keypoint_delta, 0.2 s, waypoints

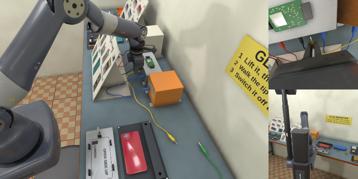R 10 549 638, -3 100 -1, 27 0 -96, 10. Base. Camera 602, 0 74 68, 100 0 0

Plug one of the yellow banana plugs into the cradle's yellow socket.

R495504498512500495505500513 B500500500
